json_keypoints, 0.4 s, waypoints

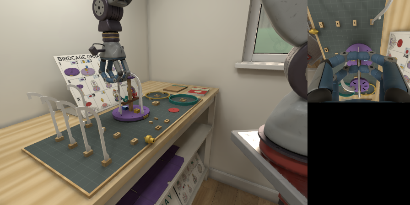R 757 -332 967, 0 0 -100, 79 -61 0, 0, tips 19 -6 127, 18 5 127, -18 7 130, -18 -7 130. Base. Camera 641 311 1105, -4 -94 -33, -100 5 -2
{"arm": {"points": [756.6, -332.5, 1086.6, 748.8, -326.4, 966.6, 764.6, -338.6, 966.6], "thumb": [19.0, -5.9, 126.9], "index": [18.4, 4.7, 126.8], "middle": [-18.4, 7.2, 129.5], "ring": [-18.4, -7.3, 129.6]}, "base": [0.0, 0.0, 0.000]}

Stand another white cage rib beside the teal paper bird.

{"arm": {"points": [756.8, -331.2, 1082.1, 747.8, -324.5, 962.1, 766.0, -338.0, 962.1], "thumb": [18.9, -11.2, 129.1], "index": [18.4, 8.6, 128.9], "middle": [-18.4, 5.2, 128.6], "ring": [-18.4, -5.3, 128.7]}, "base": [0.0, -0.1, 0.000]}
